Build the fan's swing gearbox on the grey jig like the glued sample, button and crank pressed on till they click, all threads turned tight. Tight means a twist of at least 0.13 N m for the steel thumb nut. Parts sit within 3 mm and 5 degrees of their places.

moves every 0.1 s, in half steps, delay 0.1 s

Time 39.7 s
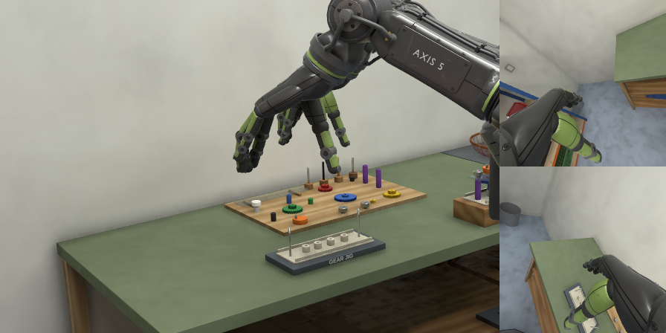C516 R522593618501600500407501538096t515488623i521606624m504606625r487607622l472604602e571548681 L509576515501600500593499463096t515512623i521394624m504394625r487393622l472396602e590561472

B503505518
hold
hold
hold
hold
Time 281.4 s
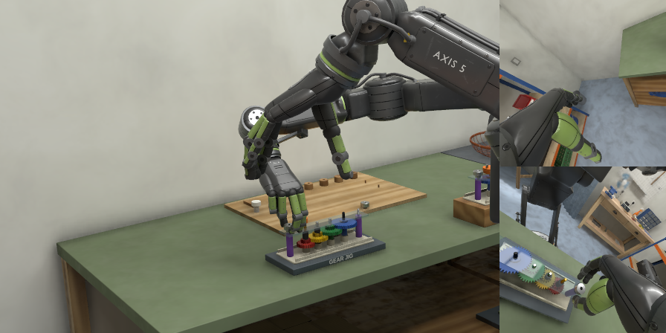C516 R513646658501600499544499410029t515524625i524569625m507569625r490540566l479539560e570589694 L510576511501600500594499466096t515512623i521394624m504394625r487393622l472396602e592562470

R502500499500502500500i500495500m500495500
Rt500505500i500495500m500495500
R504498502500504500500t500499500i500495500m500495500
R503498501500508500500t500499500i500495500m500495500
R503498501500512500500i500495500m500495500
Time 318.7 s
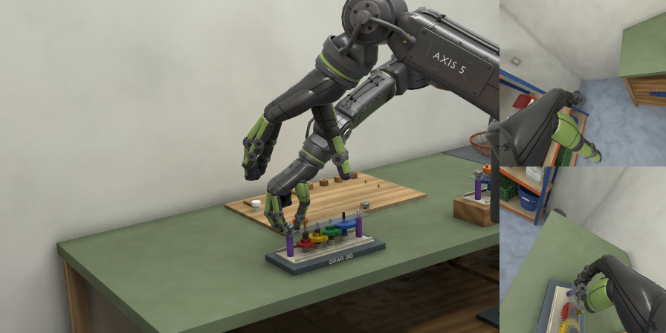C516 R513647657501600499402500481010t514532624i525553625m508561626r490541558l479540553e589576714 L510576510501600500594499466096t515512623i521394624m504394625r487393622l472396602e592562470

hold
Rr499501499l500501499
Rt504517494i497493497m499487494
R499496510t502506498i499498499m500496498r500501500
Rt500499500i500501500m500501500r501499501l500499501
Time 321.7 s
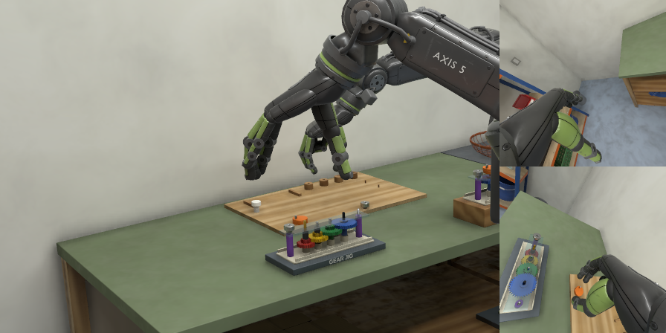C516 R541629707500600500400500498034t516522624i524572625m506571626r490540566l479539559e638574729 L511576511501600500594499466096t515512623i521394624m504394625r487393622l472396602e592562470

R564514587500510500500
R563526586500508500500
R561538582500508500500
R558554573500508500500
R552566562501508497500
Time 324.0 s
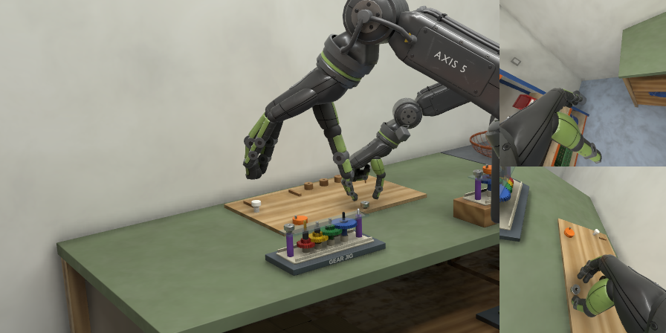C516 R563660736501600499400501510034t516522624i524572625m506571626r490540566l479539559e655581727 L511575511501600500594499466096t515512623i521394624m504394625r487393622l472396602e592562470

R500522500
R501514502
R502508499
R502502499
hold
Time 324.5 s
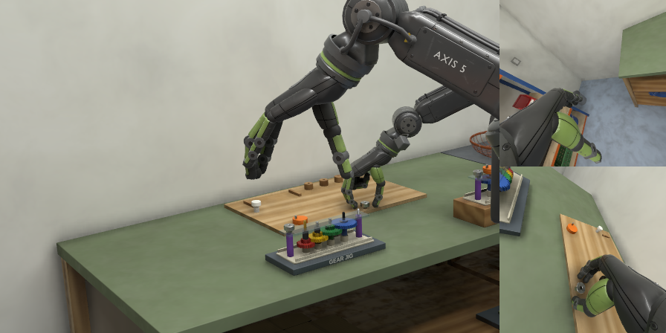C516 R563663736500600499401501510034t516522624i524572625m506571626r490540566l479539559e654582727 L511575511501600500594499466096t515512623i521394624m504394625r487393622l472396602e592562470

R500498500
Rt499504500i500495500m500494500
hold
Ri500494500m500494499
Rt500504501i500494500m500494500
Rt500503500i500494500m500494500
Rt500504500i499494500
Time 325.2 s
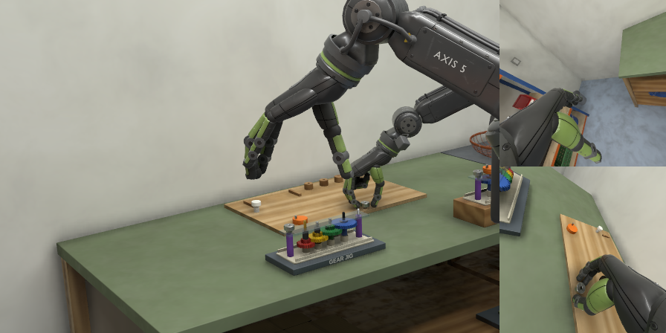C516 R563663736500600499401501510022t515526625i524564626m506563625r490540566l479539559e654582727 L511575511501600500594499466096t515512623i521394624m504394625r487393622l472396602e592562470

Rt500506500i499494500m500494500
Ri500494500m500494500
Rt500502499i500498499m500499499
Rt501507498i499497499m500498498r500500499l500501499
Rt501512496i499496498m500496497r500500497l501501498
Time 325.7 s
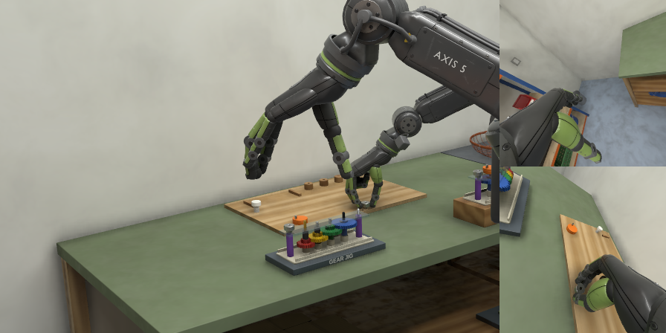C516 R563663736500600499401500510015t515528625i524559626m506559626r490540566l479539559e654582727 L511575511501600500594499466096t515512623i521394624m504394625r487393622l472396602e592562470

Rt501514496i499494498m500494497l501501497
R500496500r500500497
R500484500t501513496i498492497m499493497r500500497l500500498
R499466498r500500497l500500498
R499446494r500500497l500500498
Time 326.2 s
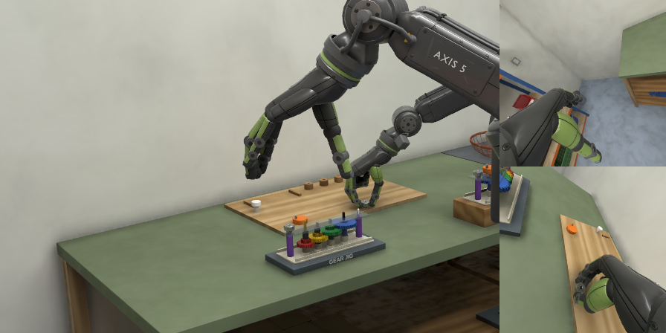C516 R563661736501600499401501510013t515530624i524559626m506558625r490540562l479540556e655581727 L511575511501600500594499466096t515512623i521394624m504394625r487393622l472396602e592562470

R494428487
R487418471m500494498r500501497l500501498
R479414454500498500500
R474422438
R470434427r500501498l500501498
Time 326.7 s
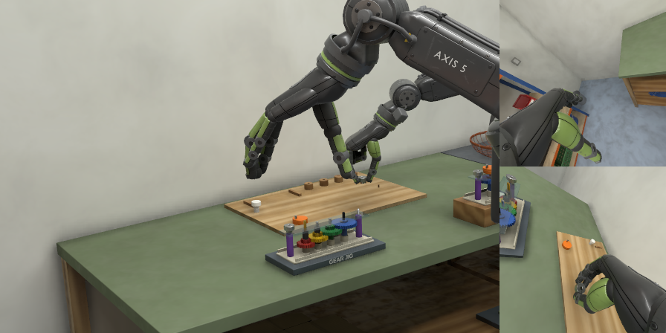C516 R560641728500600500400500509013t515530624i524559625m506558625r490541558l478541553e657580726 L511575511501600500594499466096t515512623i521394624m504394625r487393622l472396602e592562470

R470450415500498500500
R472466407e461482509 Le500500500
R477482400500498500500r499501499e454480509
R481492399500498500500e449480508
R489500397
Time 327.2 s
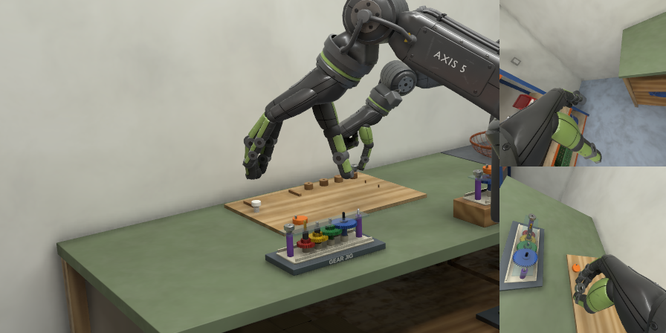C516 R552631701500600500400500508013t515530624i524559625m506558625r490542556l478542551e646576728 L511576511501600500594499466096t515512623i521394624m504394625r487393622l472396602e592562470

R495502398498498501500
R501514408498496501500
R505526427
R504532460
R503532486
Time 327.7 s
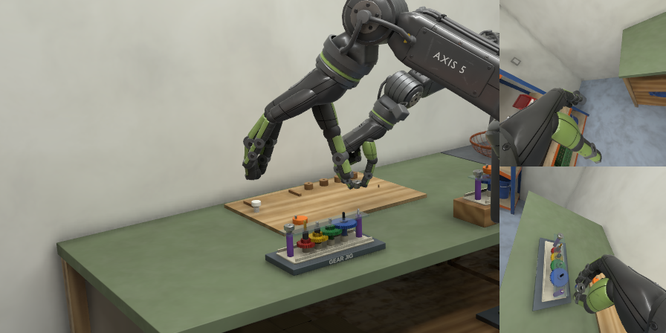C516 R552636680500600500400500506013t515530624i524559625m506558625r490542556l478542551e633575729 L510576510501600500594499466096t515512623i521394624m504394625r487393622l472396602e592562470

R502520499
hold
R501500502
hold
hold
R501508502
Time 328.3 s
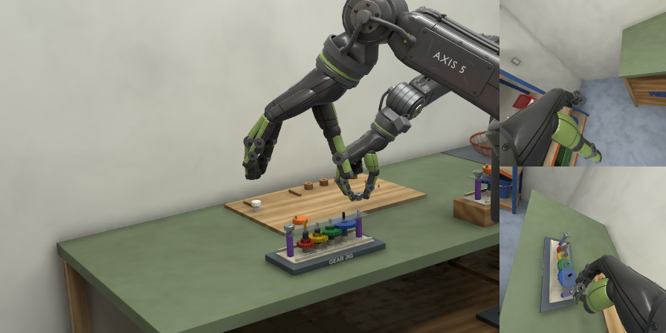C516 R552639680500600500400500506013t515530624i524559625m506558625r490542556l478542551e632576729 L511576511501600500594499466096t515512623i521394624m504394625r487393622l472396602e592562470

R501516502
R500522500
R500522500498500501500
R501518502
R501512502
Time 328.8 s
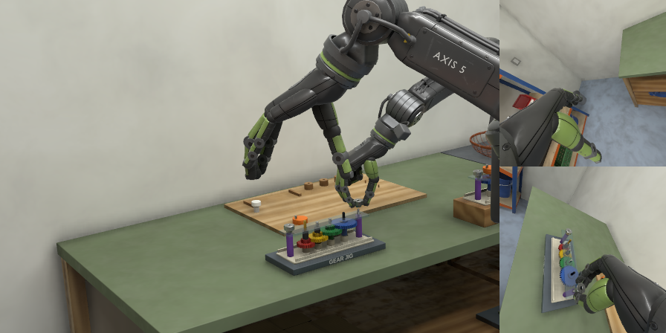C516 R551644680500600499400500506013t515530624i524559625m506558625r490542556l478542551e632578729 L511576511501600500594499466096t515512623i521394624m504394625r487393622l472396602e592562470

hold
Rt500513497r500501500
hold
hold
R501502502
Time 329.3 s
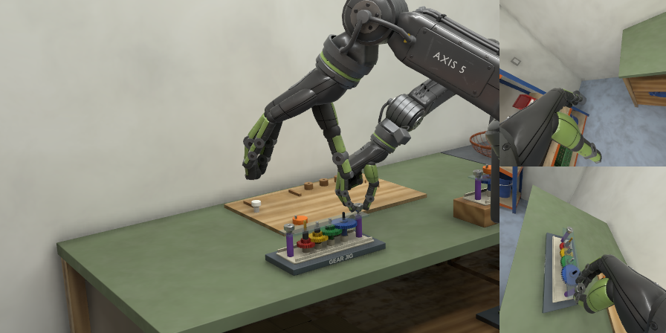C516 R551645680500600499400500506013t515530624i523559625m506558625r490543556l478542551e631578729 L511576511501600500594499466096t515512623i521394624m504394625r487393622l472396602e592562470

R501506502502502499500
R503506501502518499500
R503502501500534500500e473500498
R503500501500542500500
R503500501499544498500
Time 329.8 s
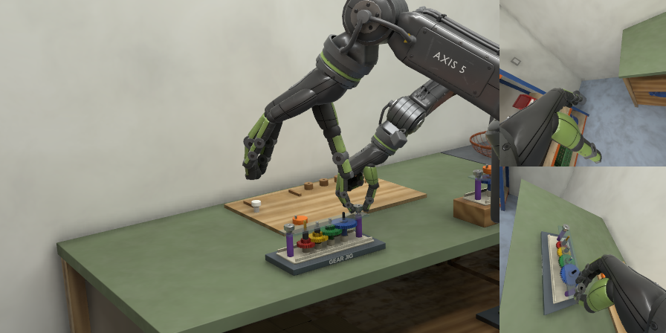C516 R551646680500600500402500522013t514530624i523559625m506558626r490543556l478542551e626579729 L511576510501600500594499466096t515512623i521394624m504394625r487393622l472396602e592562470

R503502501499542498500
R503500501500536500500
R503500501500522500500
hold
hold
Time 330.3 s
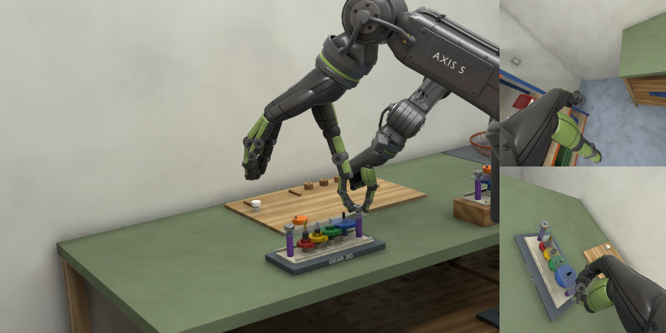C516 R551646680500600500413501550013t513530624i523559625m506558626r490543556l478542551e619580727 L510576510501600500594499466096t515512623i521394624m504394625r487393622l472396602e591562470

Rt502510498i499495499m500495498
Rt501503499i500498499m500498499
Rt500499500i500501500m500501500
Rt500497500i500503500m500503500
Rt500495500i500505500m500505500
R501500502t501490500i500512500m500514500r500499502l500499501
Rt501494500r500498506l501498505
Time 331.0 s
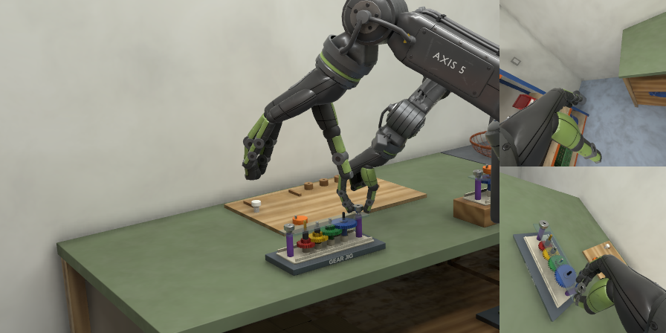C516 R552646680501600500413501550025t513525624i524565625m506565626r490542556l478541551e619580727 L510576510501600500594499466096t515512623i521394624m504394625r487393622l472396602e591562470

Rt501497500i500507500m500507500r500499505l500499504
Rt501501500r500499503l500499503
Rr500500502l500500502
Rr500500502
R499498503r500500502l501500502
R496498505r500500502
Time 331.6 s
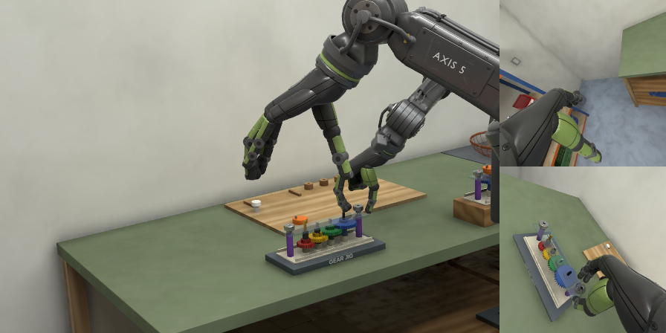C516 R551646680501600500413501550034t515522624i524572626m506572626r490541563l478540557e619580727 L511576510501600500594499466096t515512623i521394624m504394625r487393622l472396602e591562470

Rr500500502l500500502
Rr500500502l500500502
hold
Rr500499501
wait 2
R502500503
hold
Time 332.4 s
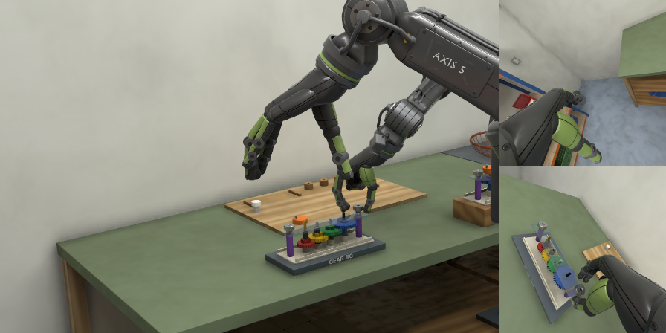C516 R551646681501600500413501550034t515522624i524572626m506572626r490540566l478540559e619580727 L510576510501600500594499466096t515512623i521394624m504394625r487393622l472396602e591562470

hold
hold
R485498498e480490494
R467498496
R462498502
R464498517
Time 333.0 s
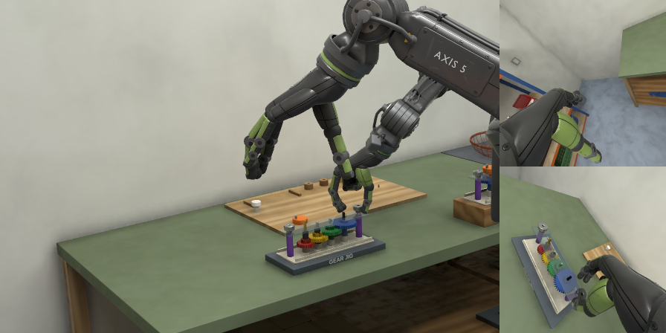C516 R546646680501600499413501550041t515516625i524572626m506572626r490540566l478540559e614578726 L511576510501600500594499466096t515512623i521394624m504394625r487393622l472396602e592562470

R476498531t500508499
R493498539t497510499
R513498537t494509499
R531500528t492504499
R539500507
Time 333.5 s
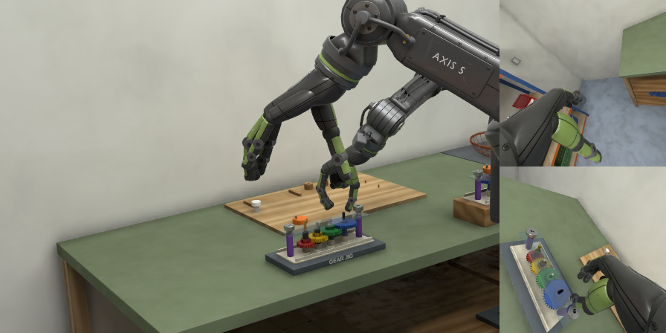C516 R544646687501600499413501550030t516527624i524572626m506572626r490540566l478540559e620579728 L510576511501600500594499466096t515512623i521394624m504394625r487393622l472396602e592562470

R536498485t498497500
R523498472t501496501
R506500468t502496501
R487500471t503496501
R473498479t506498501
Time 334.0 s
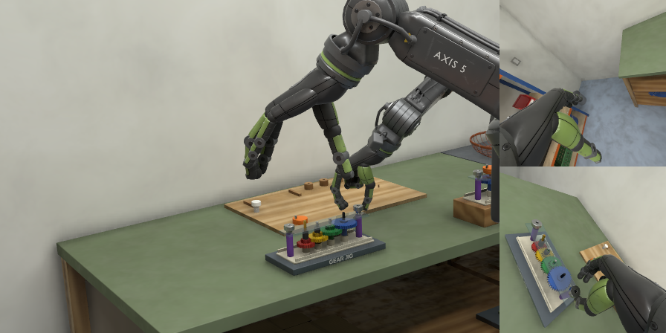C516 R550646682501600500413501550035t510522624i524572626m506572626r490540566l478540559e618580727 L511576511501600500594499466096t515512623i521394624m504394625r487393622l472396602e592562470

R466498497t507501500e471494494
R464498515t506505500e486490497
R475498532t503508499e507490503
R491500538t499510499
R513498537t496509499
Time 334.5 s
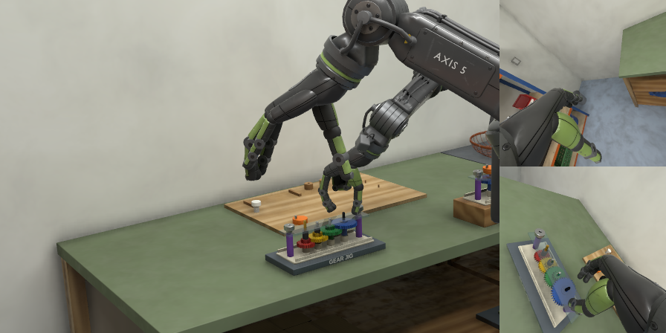C516 R542646683501600499413501550037t522519625i524572626m506572626r490540566l478540559e615578727 L510576510501600500594499466096t515512623i521394624m504394625r487393622l472396602e592562470

R530500526t493505499
R537500508t493500499
R538502489t493496500
R526502473t496494501
R510500466t499492501
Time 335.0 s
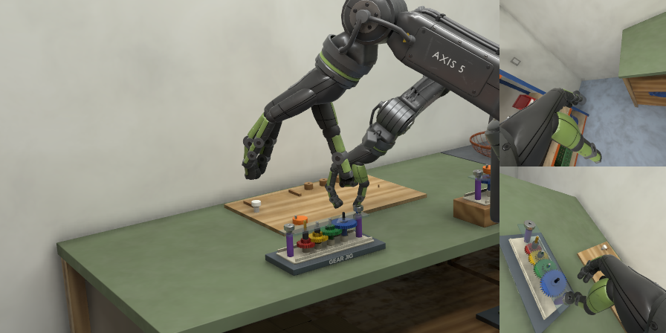C516 R549646686500600499413501550027t513529623i524572626m506572626r490540566l478540559e621579728 L511575511501600500594499466096t515512623i521394624m504394625r487393622l472396602e591562470

R489498470t502493501
R473498479t505496501
R465498496t507499501
R464498515t508504501
R474498530t505509500
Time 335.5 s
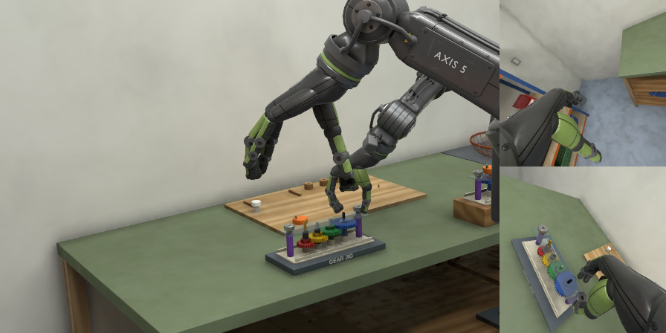C516 R545646680501600499413501549044t514512625i524572626m506572626r490540566l478540559e614579726 L511576510501600500594499466096t515512623i521394624m504394625r487393622l472396602e592562470

R489498539t501513499
R509498539t496512499e532490506
R528500530t492510499e538494509
R537500511t490504499
R539502491t492498500
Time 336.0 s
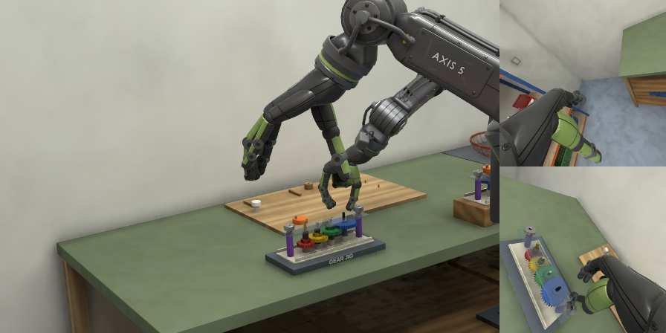C516 R545646687500600499413501550027t519530624i524572626m506572626r490540566l478540559e621578728 L510576511501600500594499466096t515512623i521394624m504394625r487393622l472396602e591562470

R527500475t494494500
R510500466t498492501
R489498470t501493501
R473498479t505494501
R465498496t508498501
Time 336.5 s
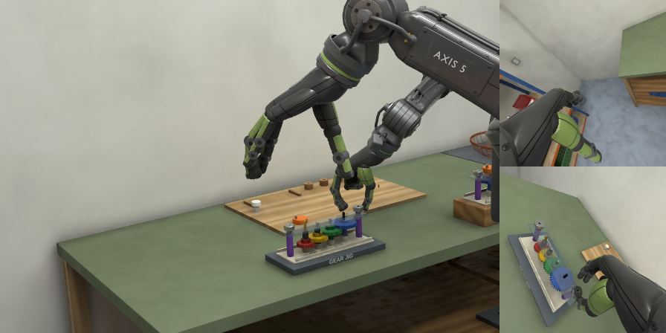C516 R549646681501600500413501550037t507520624i524572626m506572626r490540566l478540559e616579727 L511575511501600500594499466096t515512623i521394624m504394625r487393622l472396602e592562470

R463498513t510504501
R471498529t508510500
R486498539t503515499
R508498540t498516499e536492509
R527500533t494513498
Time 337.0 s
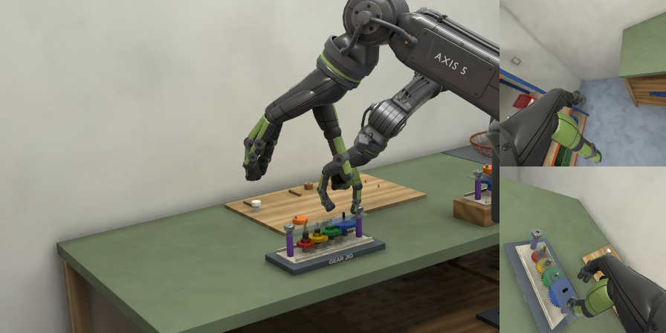C516 R543646684501600499413501550038t525519625i524572626m506572626r490540566l478540559e617579727 L510576510501600500594499466096t515512623i521394624m504394625r487393622l472396602e592562469

R538500512t491506499
R539500491t492499500
R526500473t494495501
R512500465t497492502
R507500473t500490502
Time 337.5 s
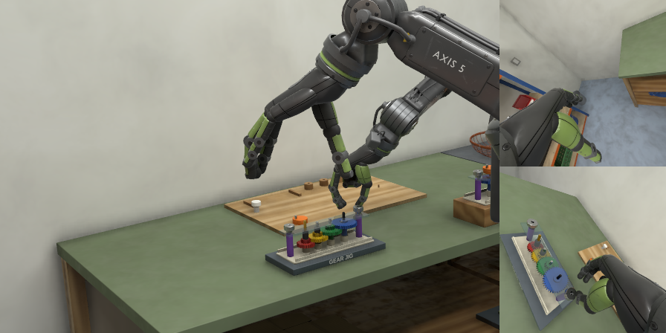C516 R550646684500600500413501550025t510531622i524572626m506572626r490540566l478540559e620579728 L511575511501600500594499466096t515512623i521394624m504394625r487393622l472396602e591562470

R507498484t505491502
Rt506494501
Rt503498500
Rt502500500
Rt501502500
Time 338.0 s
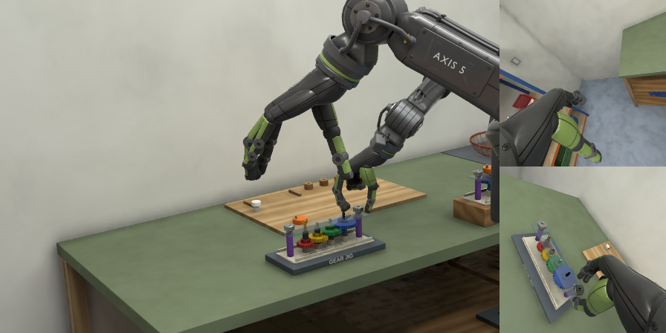C516 R551646681501600500413501550035t515521624i524572626m506572626r490540566l478540559e619579728 L511576510501600500594499466096t515512623i521394624m504394625r487393622l472396602e592562470

hold
hold
R484500493
R467500487
R460498499
R460498519e485490495
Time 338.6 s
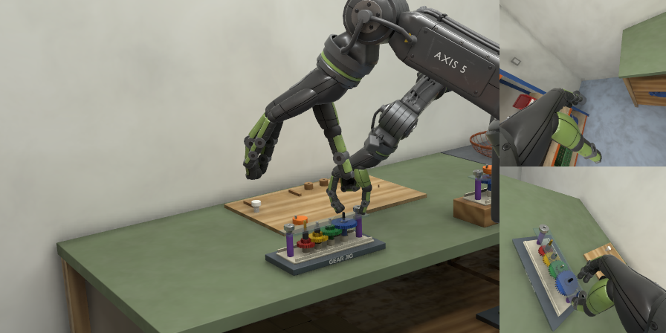C516 R545646680501600499413501550038t515519625i524572626m506572626r490540566l478540559e613580726 L511576510501600500594499466096t515512623i521394624m504394625r487393622l472396602e592562470

R475498536t500505499
R495498543t498505499
R518498538t497503499
R533498524
R540498504t499499500
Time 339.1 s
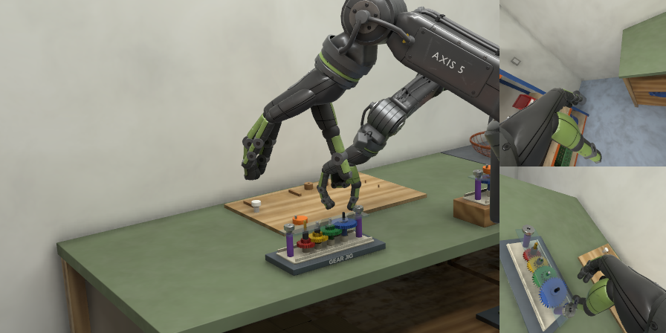C516 R545646688501600499413501550032t515524624i524572626m506572626r490540566l478540559e620579728 L510576511501600500594499466096t515512623i521394624m504394625r487393622l472396602e591562470

R539500483
R525500468
R508498463
R485498467t501499501
R470500478t503500501e455496492
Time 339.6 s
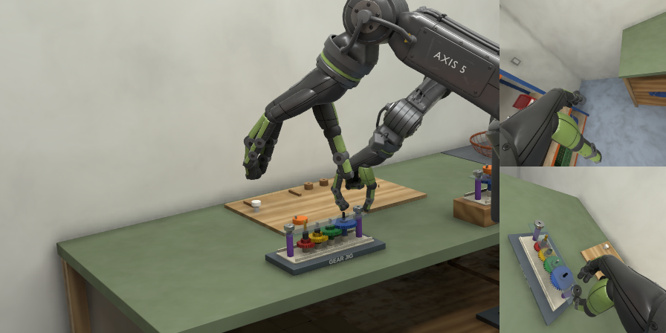C516 R549646681500600500413501550036t513521624i524572626m506572626r490540566l478540559e617580727 L511576511501600500594499466096t515512623i521394624m504394625r487393622l472396602e592562470

R462500499t503501500e466490490
R462498518t503504500
R476498533t500505499
R494498544t499506499
R517498539t497504499
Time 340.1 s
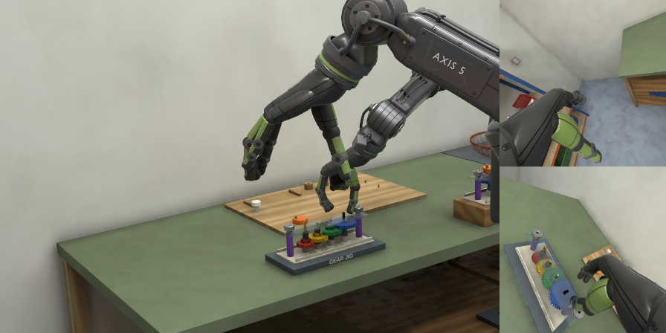C516 R542646685501600500413501550033t518523625i524572626m506572626r490540566l478540559e615578727 L510576510501600500594499466096t515512623i521394624m504394625r487393622l472396602e592562470

R533498524t497501500
R542498503t498499500
R540498485t499498500
R525500471t500498500
R506500464
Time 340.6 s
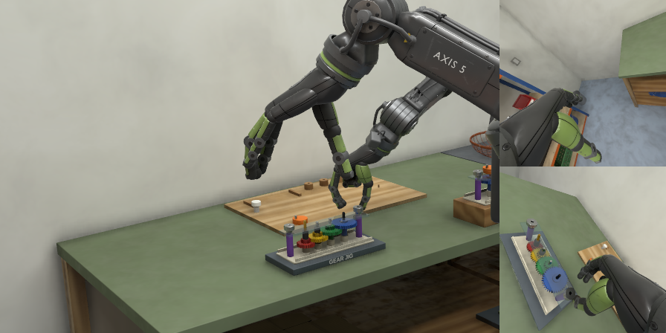C516 R550646685500600500413500550034t514523624i524572626m506572626r490540566l478540559e622579728 L511576511501600500594499466096t515512623i521394624m504394625r487393622l472396602e592562470

R487500466
R469498476e452496490
R461498498t502502500e467492492
R462498518e486492497
R477498535t500505500
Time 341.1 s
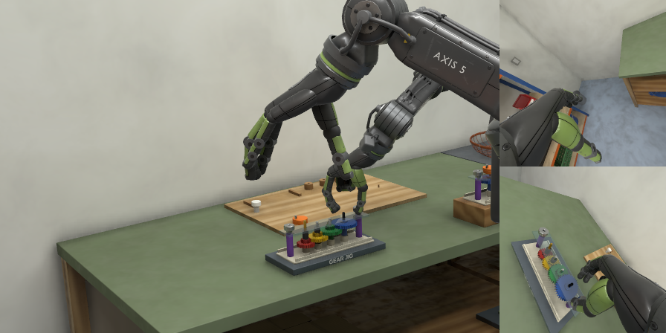C516 R543646681501600500413501550037t517520625i524572626m506572626r490540566l478540559e613579726 L510576510501600500594499466096t515512623i521394624m504394625r487393622l472396602e592562470

R495498543
R518498538t498502500
R533500524
R539498502t499499500
R539498483
